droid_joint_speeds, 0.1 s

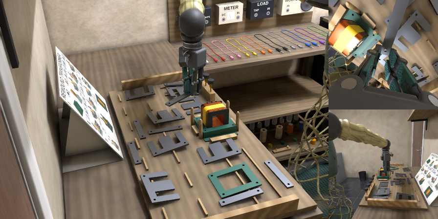R joints 110 47 65 108 100 77 43, 719 -205 146, 0 0 -100, 25 -97 0, 19. Torso joints 621. Camera 1353 738 728, -41 -76 -51, -86 50 -5

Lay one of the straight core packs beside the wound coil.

[0.18, -0.04, -0.01, 0.43, 0.04, -0.02, 1.11, 0.91, 0.000]
